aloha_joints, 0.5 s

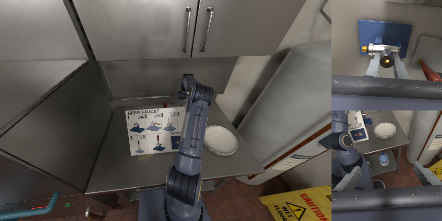R joints -2 -22 -8 106 33 89 96, 280 -170 425, 17 81 -56, 98 -20 0, 110. L joints 59 35 -32 53 15 77 7, 195 754 145, 0 0 -100, -100 -1 0, 26. Torso joints 575. Base. Head 84 42. Camera -20 85 706, 8 74 -67, 99 -10 0
[1.025, 0.604, -0.551, 0.918, 0.262, 1.338, 0.126, 0.24, -0.042, -0.384, -0.142, 1.846, 0.571, 1.545, 1.669, 1.00, 0.575, 0.000, 0.000, 0.000, 1.467, 0.732]

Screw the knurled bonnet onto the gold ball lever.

[1.027, 0.602, -0.545, 0.929, 0.259, 1.328, 0.100, 0.00, -0.042, -0.384, -0.142, 1.846, 0.571, 1.545, 1.669, 1.00, 0.575, 0.000, 0.000, 0.001, 1.466, 0.732]
